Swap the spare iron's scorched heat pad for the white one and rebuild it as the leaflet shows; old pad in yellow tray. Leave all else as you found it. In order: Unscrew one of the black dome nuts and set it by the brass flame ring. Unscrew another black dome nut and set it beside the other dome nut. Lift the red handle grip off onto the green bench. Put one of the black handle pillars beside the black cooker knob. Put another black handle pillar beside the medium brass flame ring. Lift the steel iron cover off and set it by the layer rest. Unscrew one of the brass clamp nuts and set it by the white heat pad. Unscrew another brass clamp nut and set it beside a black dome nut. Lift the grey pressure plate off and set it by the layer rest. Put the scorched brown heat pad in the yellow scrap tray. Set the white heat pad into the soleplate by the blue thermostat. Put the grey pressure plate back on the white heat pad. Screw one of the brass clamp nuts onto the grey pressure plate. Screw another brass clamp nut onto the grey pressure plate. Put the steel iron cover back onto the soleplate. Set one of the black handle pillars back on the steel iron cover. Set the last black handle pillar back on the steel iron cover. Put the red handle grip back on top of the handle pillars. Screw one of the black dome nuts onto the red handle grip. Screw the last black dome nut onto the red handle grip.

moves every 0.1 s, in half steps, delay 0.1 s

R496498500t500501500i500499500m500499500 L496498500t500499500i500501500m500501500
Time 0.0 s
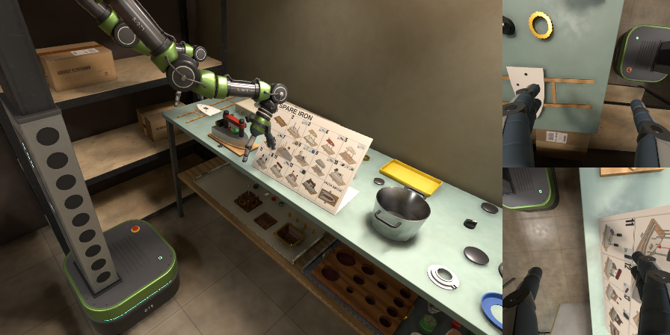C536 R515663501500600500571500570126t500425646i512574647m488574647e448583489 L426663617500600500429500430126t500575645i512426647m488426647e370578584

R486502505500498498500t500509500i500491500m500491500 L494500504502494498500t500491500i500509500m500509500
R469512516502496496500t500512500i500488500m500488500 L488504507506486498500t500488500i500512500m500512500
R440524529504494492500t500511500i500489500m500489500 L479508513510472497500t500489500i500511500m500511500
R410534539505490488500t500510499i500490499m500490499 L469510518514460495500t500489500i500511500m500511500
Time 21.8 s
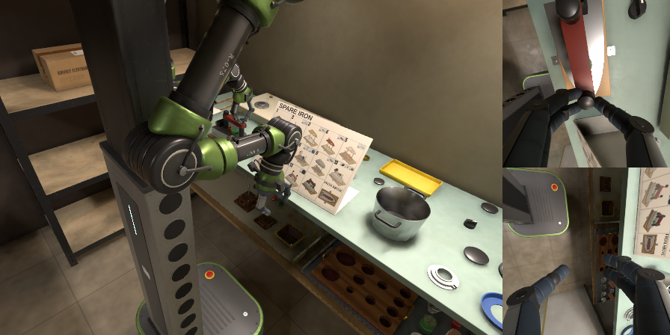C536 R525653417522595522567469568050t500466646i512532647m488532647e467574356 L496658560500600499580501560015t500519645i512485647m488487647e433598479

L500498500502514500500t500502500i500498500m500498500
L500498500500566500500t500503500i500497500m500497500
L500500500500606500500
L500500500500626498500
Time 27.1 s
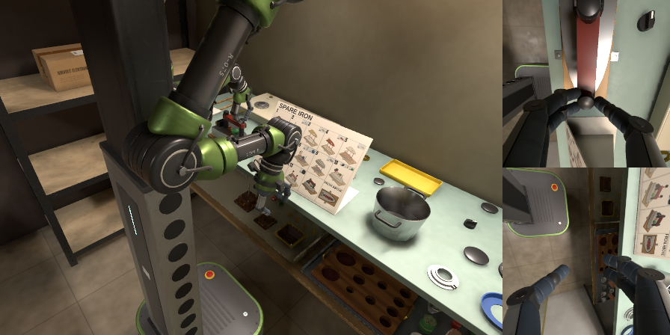C536 R525653417522595522566469568050t500466646i512532647m488532647e467574356 L496658560500600500582501557020t500521645i512483646m488484646e433598479

L500500500500620500500
L502498500500632498500
L500498500500638498500
L500498498500640498500
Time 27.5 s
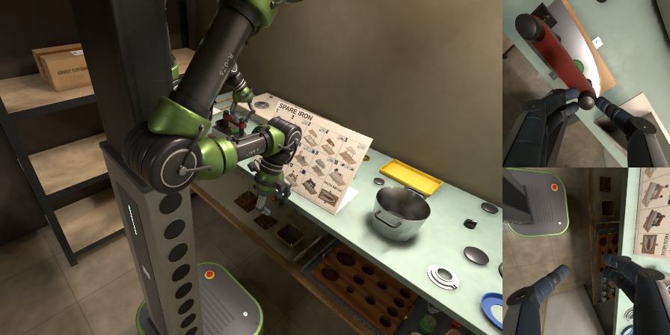C536 R525653417522595522567469568050t500466646i512532647m488532647e467574356 L496658560499600500599501485023t500522645i512482647m488483646e438598487

L500498498498638500500t500499500i500498500m500498500
L500498498498624500500t500495500i500505500m500504500
L500498498498582500500i500505500
Lt500495500
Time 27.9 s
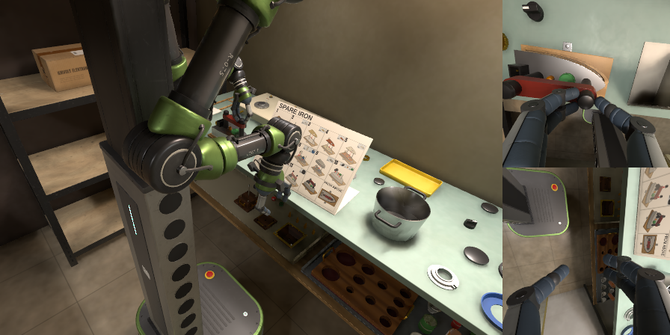C536 R525653417522595522567469568050t500466646i512532647m488532647e467574356 L496658560500600500563500423019t500519645i512483647m488484646e444597498

Lt500499500i500501500m500501500
L498500498500486500500t500494498i500505498m500504499
L500500500500444500500t500490496i500508497m500507497
L500500500500402500500
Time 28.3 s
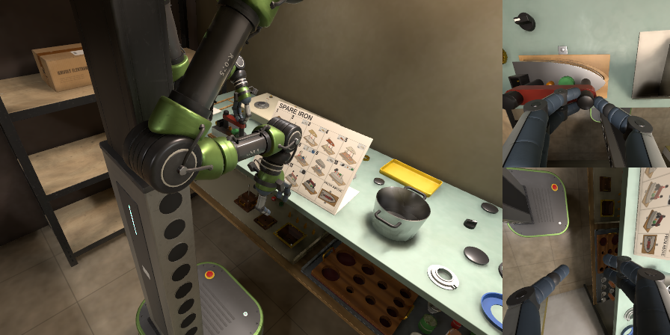C536 R525653417522595522567469568050t500466646i512532647m488532647e467574356 L496658560500600500568500426016t500518645i512484647m488485647e443597497

L500498500500374500500t500490496i500508497m500507497
L498498500500366500500t500489496i500508497m500507497
L498498500500364500500t500491497i500507498m500506498
L498498500502364500500t500490496i500508497m500507498
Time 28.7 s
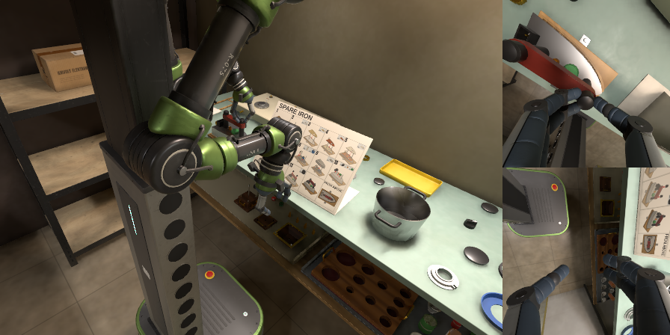C536 R525653417522595522567469568050t500466646i512532647m488532647e467574356 L496658560499600499599501485015t500518645i512485646m488486646e439598489

L498498500502368498500t500488495i500509497m500508497
L498498500504380498500t500490496i500507497m500507497
L498498500502416498500t500497499i500502499m500502499
L500498500502462500500t500501500i500499500m500499500
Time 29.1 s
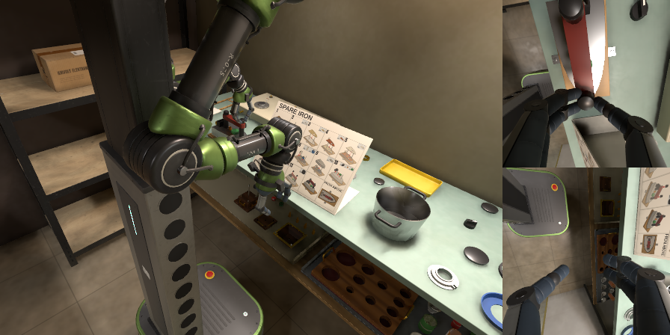C536 R525653417522595522567469568050t500466646i512532647m488532647e467574356 L496658560500600499579500562016t500518645i512485646m488486646e433598479

L498498500502526500500t500502500i500498500m500497500
L498498500502576500500t500503500i500497500m500497500
L500500500500610500500
L502500500500628500500
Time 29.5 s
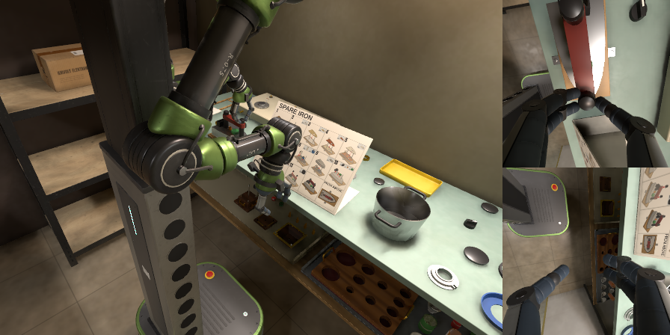C536 R525653417522595522566469568050t500466646i512532647m488532647e467574356 L496658560500600500590501543022t500521645i512482646m488483646e433598480

L502498498500636498500
L500498500500638498500t500499500
L500498500500638498500i500499500m500499500
L500498500498636500500i500501500m500500501
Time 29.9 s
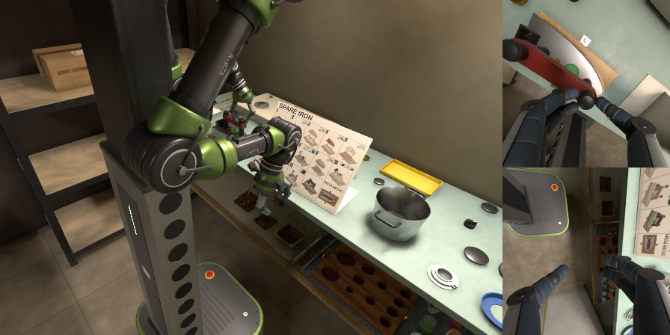C536 R525653417522595522567469568050t500466646i512532647m488532647e467574356 L496658560500600501589501455023t500521645i512481646m488482646e440598491

L500498498498604500500t500496500i500505500m500504500
L500498498498560500500i500505500
Lt500496500i500505500m500505500
L498498498500502500500t500499500i500501500m500501500
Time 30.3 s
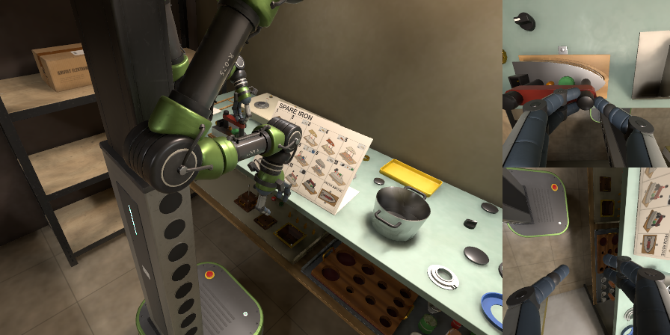C536 R525653417522595522567469568050t500466646i512532647m488532647e467574356 L496658560500600500560500420018t500519646i512484647m488484647e444596498

L498498498500466500500t500494498i500505498m500504498
L500500500500420502500t500489495i500509496m500508496
L500500500500384502500t500486494i500511496m500510496
L500498500500368500500t500487495
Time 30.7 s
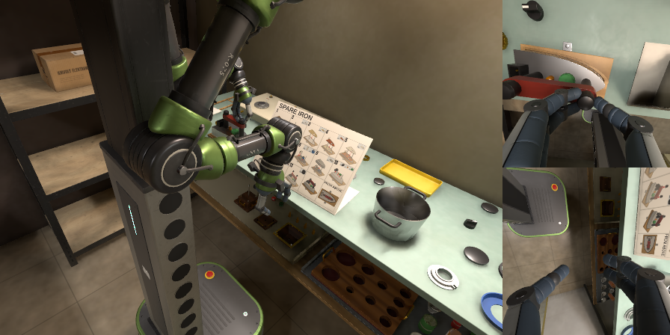C536 R525653417522595522567469568050t500466646i512532647m488532647e467574356 L496658560499600500585501447015t500518645i512485646m488485646e441597494

L498498500502364498500m500510497
L498498500502364498500
L498498500502366498500
L498498500502370498500
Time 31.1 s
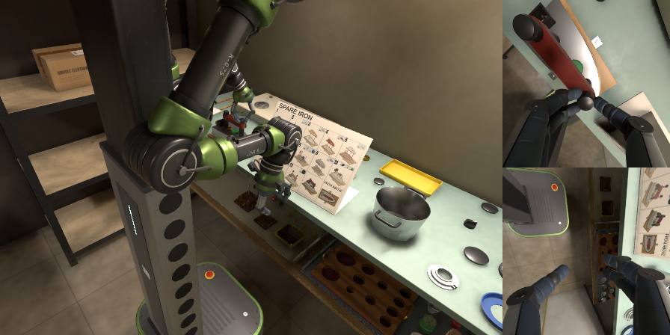C536 R525653417522595522567469568050t500466646i512532647m488532647e467574356 L496658560499600499597501525015t500518645i512485646m488486646e435598482

L500496500502396498500
L500496500502438498500
hold
hold
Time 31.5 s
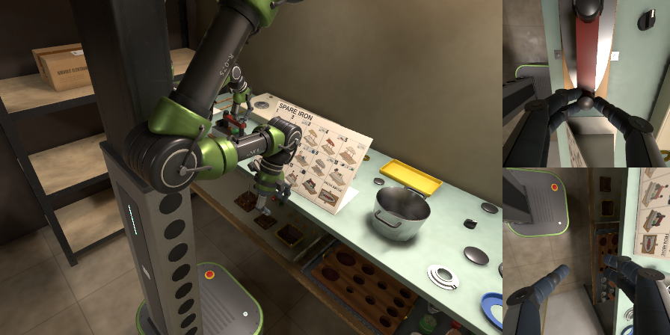C536 R525653417522595522567469568050t500466646i512532647m488532647e467574356 L496658560501600499575500566015t500518645i512485646m488486646e433598479

L500498500502498500500
hold
hold
hold
